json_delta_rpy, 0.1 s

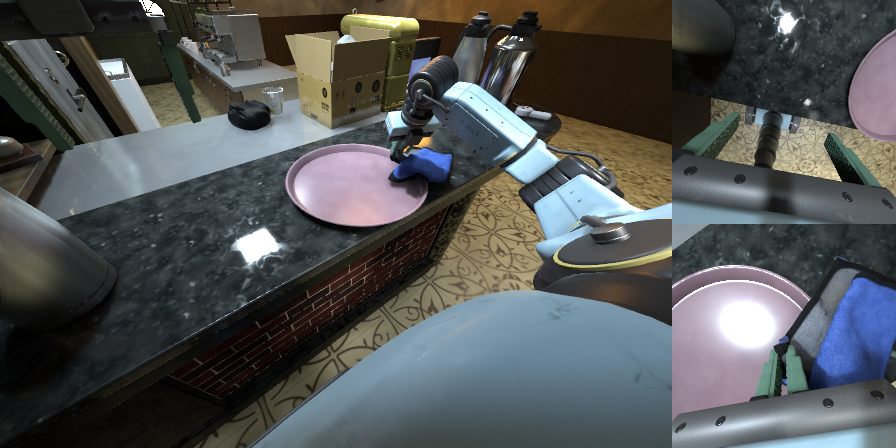R 476 -525 1090, 41 -20 -89, -40 -92 2, 8. L 422 -11 1298, 0 0 -100, 0 -100 0, 110. Camera 87 -47 1396, 58 -40 -71, -57 -82 0

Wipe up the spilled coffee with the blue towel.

{"right": {"position": {"x": -0.3, "y": 1.1, "z": 0.7}, "grip": 0.06}}
